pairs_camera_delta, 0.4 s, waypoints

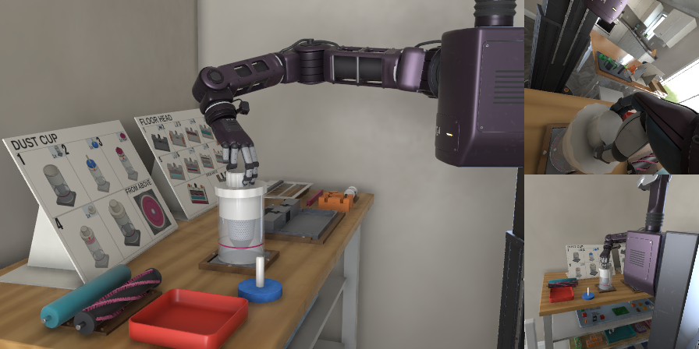R -43 5 1122, 0 99 17, 54 14 -83, 49, tips 12 7 105, 21 69 105, 6 68 105, -9 36 47, -18 35 43. Base. Camera 381, 0 -98 -18

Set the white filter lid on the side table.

position x=+0 y=-26 z=-2 rotation rx=+0.3 ry=-0.4 rz=+0.3 grip=-15 thumb thumb_x=+3 thumb_y=+25 thumb_z=-4 index index_x=-1 index_y=-13 index_z=-2 middle middle_x=+0 middle_y=-13 middle_z=-3 ring ring_x=+0 ring_y=-1 ring_z=+0 little little_x=+1 little_y=-1 little_z=+0 | base forward=+0 left=+0 turn_left=+0.0
